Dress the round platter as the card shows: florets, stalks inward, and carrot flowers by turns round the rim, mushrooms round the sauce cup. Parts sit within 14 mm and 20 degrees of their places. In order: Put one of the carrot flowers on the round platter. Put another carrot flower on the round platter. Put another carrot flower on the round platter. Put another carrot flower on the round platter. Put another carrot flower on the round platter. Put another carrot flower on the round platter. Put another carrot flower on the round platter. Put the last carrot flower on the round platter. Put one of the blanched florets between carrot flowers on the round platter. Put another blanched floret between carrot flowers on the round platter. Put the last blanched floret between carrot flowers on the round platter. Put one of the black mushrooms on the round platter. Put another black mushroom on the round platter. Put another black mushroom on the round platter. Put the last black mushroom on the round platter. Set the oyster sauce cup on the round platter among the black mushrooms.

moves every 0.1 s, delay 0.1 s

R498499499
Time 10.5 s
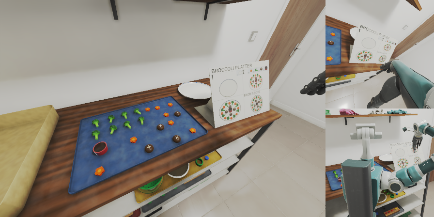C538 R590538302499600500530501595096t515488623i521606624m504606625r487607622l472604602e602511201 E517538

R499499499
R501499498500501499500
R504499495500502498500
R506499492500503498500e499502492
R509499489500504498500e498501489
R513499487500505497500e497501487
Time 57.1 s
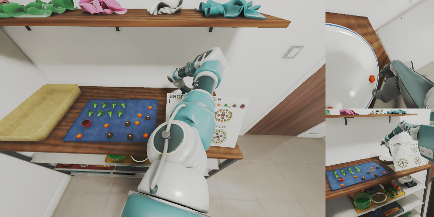C548 R537643396506594465599500516024t515519624i515575625m506543574r490540565l478540558e542550346 E424548

R447494516506474501500l501499502
R445498513506473502500
R445499509506473503500
R445500503506473504500
R446500497505473505500
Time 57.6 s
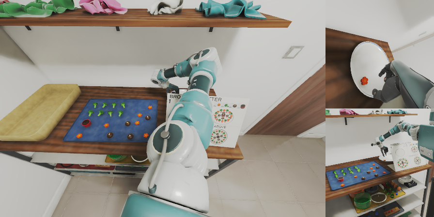C548 R513642403515597479582500557024t515519624i515575625m506544574r490541566l479539560e538551348 E424548

R447500490505473505500
R447501484505474506500
R446503478504474506500
R446505473503473506500
R446507468502473506500
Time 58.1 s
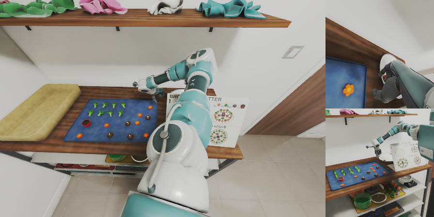C548 R484643396512599494546500589024t515519624i515575625m506544574r490541566l479539560e535552349 E424548

R447508464502474507500
R451509463501476507500
R456510465501478506500
R465509472500482505500
R476508479500487503500
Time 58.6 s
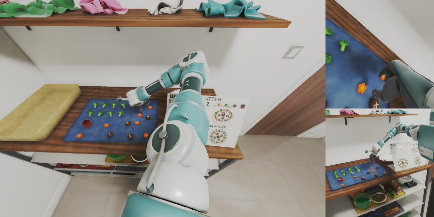C548 R458647379503600500504500600024t515519624i515575625m506544574r490541566l479539560e529555352 E424548

R487506488500493502500
R495503494
R499501498
hold
hold
hold
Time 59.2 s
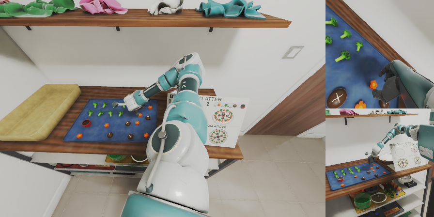C548 R453650375500600500495500600024t515519624i515575625m506544574r490541566l479539560e525557352 E424548

hold
hold
R502498499
hold
R501499499
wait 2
R502506499500499500500t500499500i500501500
R503512499
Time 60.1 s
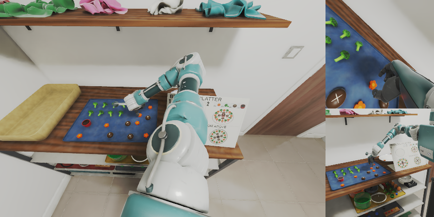C548 R453651375500600500495500600025t515519624i515575625m506544574r490541566l479539560e525557352 E424548

R503516499
R502516499
R501513499
R500510499
R501505499
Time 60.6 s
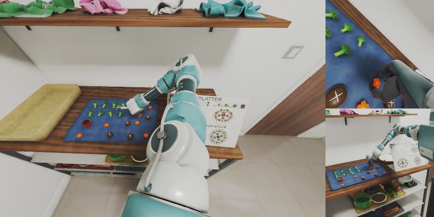C548 R454658375500600500494500600026t515518624i515575625m506544574r490541566l479539560e522560353 E424548

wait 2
Rt500503500i500497500
Rt500508500i500492500
Rt500512500i500488500
Rt500509500i500490500
Rt501505499i501494499r500500499l500500499
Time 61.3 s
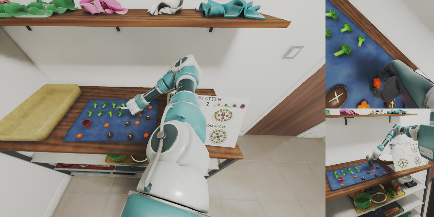C548 R454658376500600500494500600018t515524624i515571626m506544574r490541566l479539560e522560353 E424548

Rt501508498i502490498m500500497r500500497l500500497
Rt501511497i502488497
Rm500500497r500500497
Rt501510498i502488497m500500497r500500497l501501498
R501496497m500500497l501501498
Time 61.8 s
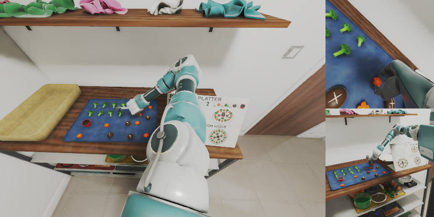C548 R454658376500600501494499600012t515529624i515567625m507544571r491540563l479539557e522560353 E424548

R501488497m500500497r499500497l501501498
R501475499t501508498i501490498m500500497r499500497l500500498
R504466501t501505499i500494499m500500497l500500498e520490496
R511460506500502500500t501504499i500496499r500501498e526489493
R519459512500504500500t500505499i500495499l500501499
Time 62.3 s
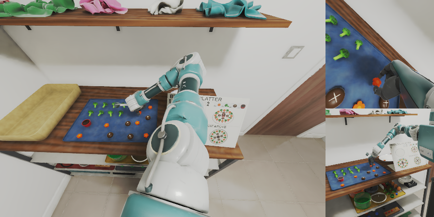C548 R455649376500600500494500600012t515528624i516566626m507544566r490540559l479540554e527556352 E424548

R530463521500506500500t500505499
R538470528500507500500m500500501r500501500
R546480535500509501500l500500501
R550490538500509501500r500500501
R553497539500510500500
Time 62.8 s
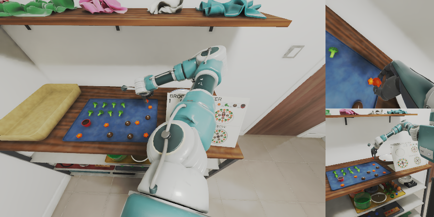C548 R470632388500600500505500600012t515528624i515567626m507544566r490542558l478541553e543548345 E424548

R553499539500510500500
R552500539500510500500e512497492
R552502539501510499500
R550508537501509499500t501506499
R546515534501509500500
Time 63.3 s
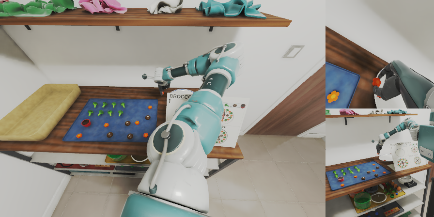C548 R500632412500600500525500597013t515528624i515567626m507544566r490541559l478541554e551544339 E424548

R537522528501507500500i501493498r500501499
R528527521501505500500t500507498i501492498m500501499l500500499
R517530513501503499500t500509498i501491498m500501498r500501498l500500498
R509531506501502499500t500510497i501490497r500501498
R503529501t501511497i502489497m500501498
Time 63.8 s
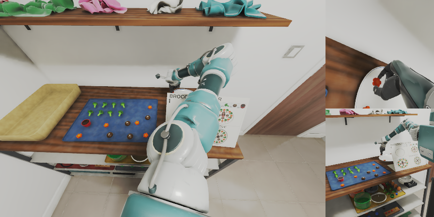C548 R516644423500600500534500594012t515528624i515566625m507544565r490542558l478541553e546547343 E424548

R501525500r499501499l500501499
R499519499t501509498i502491498r499500499
R499512498t500505499i500495499
R500505498t500504499i500496499m500499501r500499501l501499501
Rm500499502r500499502l501499502
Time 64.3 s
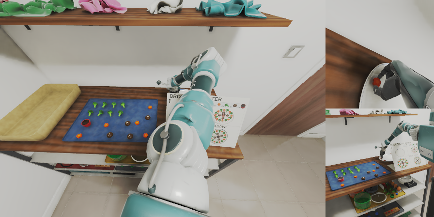C548 R517657424500600500535500594012t515528624i515566625m507545563r489543556l478542551e540551347 E424548

Rm500499503
Rr500500502
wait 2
R499500498
R498500498
hold
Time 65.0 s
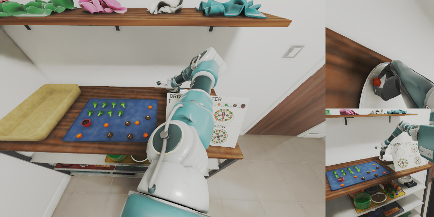C548 R517657424500600500535500594013t515528624i515567625m507544566r490542559l478541553e539552347 E424548

R499500498l501499501
hold
Rt501504499m500500501
Rt500502500i500497500
R500499498t500499500i500499500m500500499l500501499
Ri500501500m500500499
R500498499t500499500i500502500
R500496499t500498500i500503500
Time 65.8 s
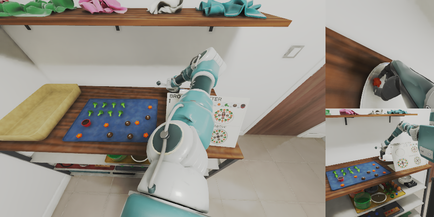C548 R516657424500600500535500594014t514526624i515568625m507544566r490542559l478541553e539552347 E424548

R500493498t500497500i500503500
R499489498t500494500i500505500m500500503r500500502l500499502
R498483498m500500506r500498503l500498503
R493479498499499500500m499500506r500499504l500499502
R486478497499497499500m499500505r500498503l500500502e506499497
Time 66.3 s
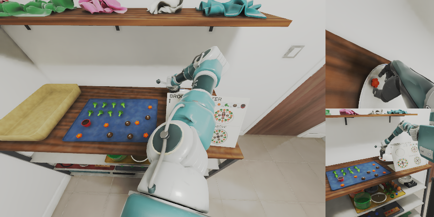C548 R516651424501600500535500594023t514521624i515574626m507544570r490541562l478539555e543549345 E424548

R476479496499494498500t501499500r500499503l501500502e503503499
R466481496499491496500m500500502r500500502e496503502
R457486495499489495500r500500502l501500502
R450493493499488495500l500500502
R446497490499488495500
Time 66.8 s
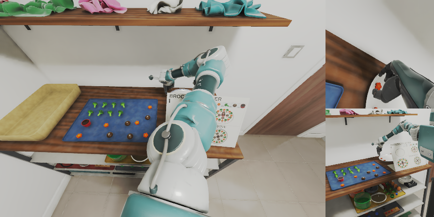C548 R500642422506600499521500598024t515520624i515575626m506544574r490540566l479539558e541550346 E424548

R446499488499487495500
R446500485499487495500
R447500481500487494500
R446500477500487494500
R446499473501487495500
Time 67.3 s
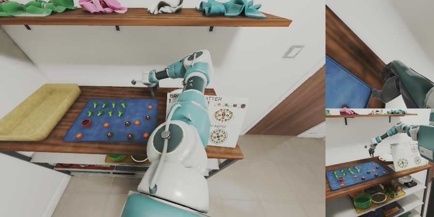C548 R472642415517599500497500600024t515520624i515575626m506544574r490540566l478539559e528556351 E424548

R446499469501487495500
R447500465501487495500
R447500461501487495500
R447500457501487495500
R446501453501487495500e462511503
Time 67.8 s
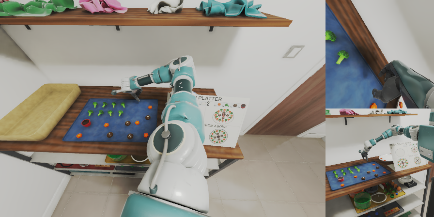C548 R447642400524597506476500597024t515520624i515575626m506544574r490540566l478539559e517561354 E424548

R446504450502487495500
R446505447503487495500
R447508443503487495500
R449509443502487495500
R453509447502488496500
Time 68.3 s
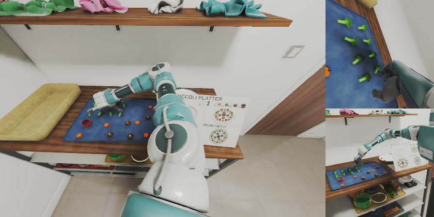C548 R416644371531594517452500588024t515520624i515575626m506544574r490540566l478539559e489570353 E424548

R461509455502490497500
R471508465502493498500e465508487
R482507477501495499500
R491504488
R498503496500499500500
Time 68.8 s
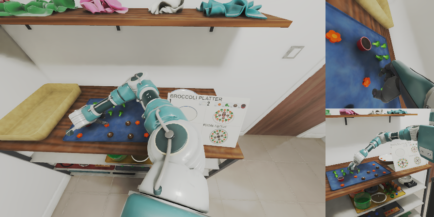C548 R401649354532591524440500580024t515520624i515575626m506544574r490540566l478539559e475574348 E424548

R500500498
hold
hold
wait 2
R502499499
hold
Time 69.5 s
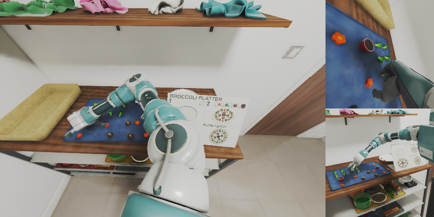C548 R400650353532591524439500580024t515520624i515575626m506544574r490540566l478539559e474575347 E424548

hold
hold
R501506499t500499500
R501512499
R501516498
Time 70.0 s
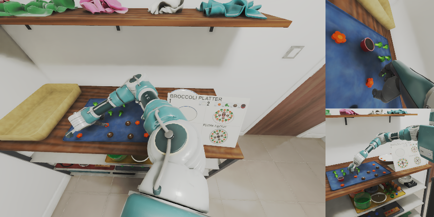C548 R400652353532591524439500580025t515519624i515575626m506544574r490540566l478539559e474576347 E424548

R501515498t500499500
R502513499
R501510499
R501505499
Ri501501500
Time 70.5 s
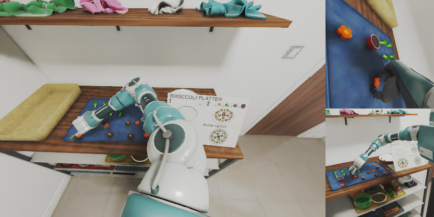C548 R400658353532591524440500580026t514518624i514575625m506544574r490540566l478539559e472579346 E424548

R501503499
hold
Rt501502500i501497500
Rt501508500i500492500
Rt501512500i501488500
hold
Rt501502500i501495499
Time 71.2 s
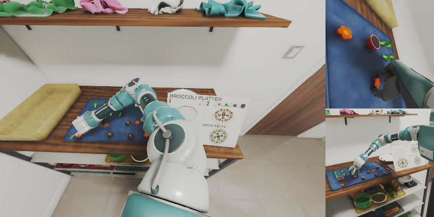C548 R400658353532592525440499580017t514525624i514571626m506544574r490540566l478539559e472579346 E424548

Rt502505499i502490498m500500499r500501498l501500499
Rt502509498i502487497m500500497r500500497l501500497
Rt502510498i502487497
Rm500500497r500500497
Rt502510497m500500497r500500497l501501498
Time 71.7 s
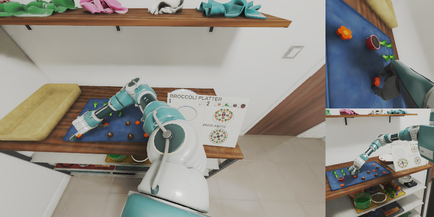C548 R400658353532592525440499580012t514528624i515566625m506544571r490540563l479539557e472579346 E424548

R503502498m500500497l501501498
R503499498m500500497r500500497l500500498
R503494498t502509498m500500497l500500498
R503485499500501499500
R504477502500503500500t501509498m500500497r500501497l500501498
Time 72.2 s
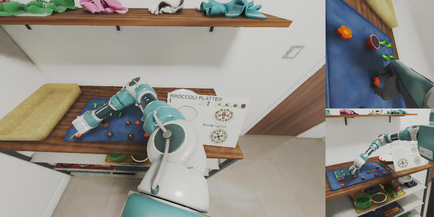C548 R401657353532591524440500580011t515529624i515566625m506544566r490540559l479540554e473578346 E424548

R511474507500506500500t500506499i501493499
R521474515500510500500t500503500i501496500m500501498r500501499l500501499
R533476524500516500500m500501501r500502500e523485511
R543480532500521500500t500504499m500500502r500501501l500500501
R552488537500525500500t500506499i500495499
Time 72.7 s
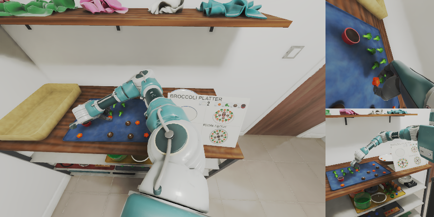C548 R411644361536591518455500590013t515527624i515566626m507545564r490542557l478541552e480573350 E424548

R556493539500528500500t500507498i500494498
R558497539500529499500
R559499537500529499500t501508498i501492498m500501499r499501499l500500499
R559499534500529500500m500501498r499501498
R559499530501529500500t501508498
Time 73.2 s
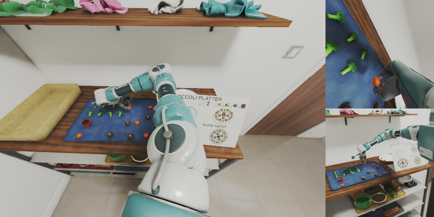C548 R443642382540591495510501599012t515528624i515566625m507545565r490542557l478541552e501567354 E424548

R558499526501528500500t500509498i501491498m500500498l500501499
R558499523500528500500
R559499519500529500500
R559499515500529499500
R559498511500528499500
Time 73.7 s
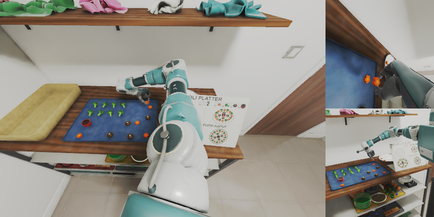C548 R470642393534591478554500584012t514528624i515565625m507545563r490543556l478542551e511564354 E424548

R559498507500528500500t501510498r500501499
R559499503501529500500i501490498
R559499499501529500500i502490497
R558499496500529500500t501511497i502489497
R558500494500528500500
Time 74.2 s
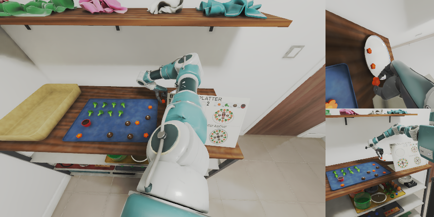C548 R503642394517591463591500541011t514528624i515565625m507545563r490543556l478542551e526556352 E424548

R556505492500527500500e518493495
R552509491500525500500e515498496
R542513492500521500500e506501498
R532516494500516500500
R520518495500510500500
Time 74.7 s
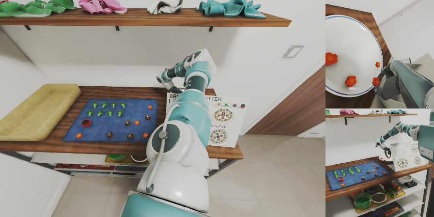C548 R525647391501591459600500503011t514529624i515565625m507545563r490543556l478542551e533553350 E424548

R510518497500505500500
R504517498
R501515499
R499511499
R500507499
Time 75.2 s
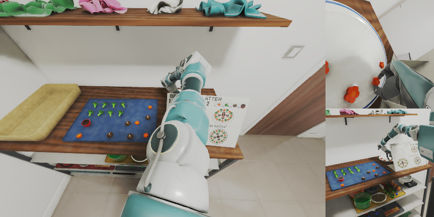C548 R529657391498591459600500496011t514529624i515565625m507545563r490543556l478542551e528557351 E424548

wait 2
Rt502509498i501493498
Rt500503499i500497499
R500499498t500499500i500501500
R500498498t500499500i500501500
R500494498t500498500i500502500
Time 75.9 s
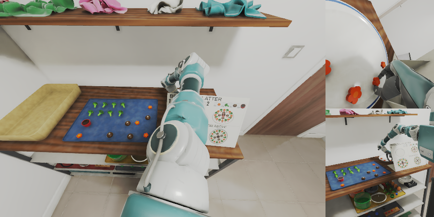C548 R529657391498591459600500496013t514528624i515566625m507545563r490543556l478542551e528557352 E424548

R500490498t500498500i500502500
R499485499t500494500i500505500m500500502r500499501l500499501
R497481501500498500500t500494500i500506500m500499506r500500503l500500503
R490478509500493500500t501495500r500499504l501499504
R482477518500487500500m500500506r500498507l501498506
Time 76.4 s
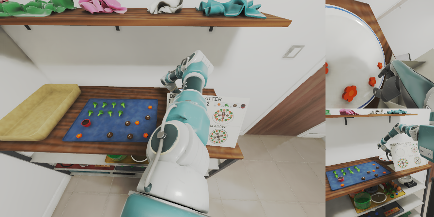C548 R529650392499591459600500498022t514521624i515573625m507544566r490543558l477542553e531554350 E424548

R471479528500480499500i500501500m500500506l501499503
R462483534500473499500r500500503
R454490534500467499500r500500502l500500502
R449495530500464500500r500500502
R447501518500463500500m500500501
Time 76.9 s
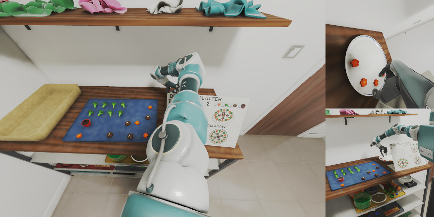C548 R514642406515591462593500536024t515520624i515574625m507544573r490541564l478540557e524558352 E424548

R447505505500463500500r500499501
R447508489501462500500l501499501
R448509476501463500500
R451510467500466500500
R456510464499470501500
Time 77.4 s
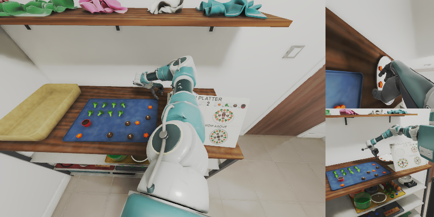C548 R487645408536591480551499586024t515520624i515574625m507544574r490540566l479539560e519561353 E424548

R466510468499476501500
R477508475500483500500
R487506485500490500500
R494504493
R499501497500499501500
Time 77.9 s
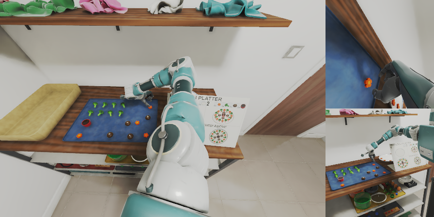C548 R471649395541591494514500599024t515520624i515574625m507544574r490540566l479539560e518562354 E424548

hold
hold
R501499499500500500500
R501501499t500499500i500501500
R502506499
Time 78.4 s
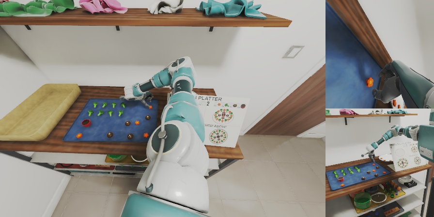C548 R471650394540591495513500599024t515520624i515574625m507544574r490540566l479539560e518562354 E424548

R503511499
R502515499
R502515499
R501513499
R501509499
